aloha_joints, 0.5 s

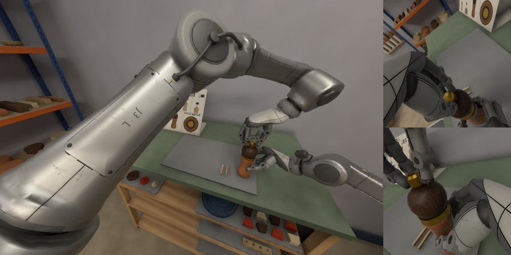R joints 45 63 -43 109 -91 35 -128, 576 -87 70, -13 80 -58, 99 16 0, 37, tips 14 23 134, 26 76 135, 8 76 135, -11 46 60. L joints 129 10 -116 55 -55 106 -41, 575 -83 177, 0 0 -100, -4 -100 0, 17, tips 16 -34 135, 26 -66 135, 7 -67 136, -11 -44 70. Torso joints 598. Base. Head 17 30. Camera 141 23 462, 83 25 -50, 28 -96 0
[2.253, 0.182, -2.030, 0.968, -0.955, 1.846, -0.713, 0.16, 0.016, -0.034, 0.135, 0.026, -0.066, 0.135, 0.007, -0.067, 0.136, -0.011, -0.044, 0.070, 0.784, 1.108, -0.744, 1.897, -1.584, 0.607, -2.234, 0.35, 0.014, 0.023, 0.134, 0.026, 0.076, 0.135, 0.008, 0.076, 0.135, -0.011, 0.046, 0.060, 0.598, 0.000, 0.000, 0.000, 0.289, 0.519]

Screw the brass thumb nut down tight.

[2.315, 0.286, -1.967, 1.222, -1.150, 1.598, -1.010, 0.01, 0.020, -0.065, 0.121, 0.023, -0.050, 0.129, 0.006, -0.051, 0.128, -0.011, -0.045, 0.064, 0.779, 1.102, -0.749, 1.894, -1.588, 0.603, -2.241, 0.21, 0.010, 0.055, 0.124, 0.024, 0.059, 0.130, 0.007, 0.061, 0.130, -0.011, 0.046, 0.060, 0.598, 0.000, 0.000, 0.000, 0.288, 0.519]
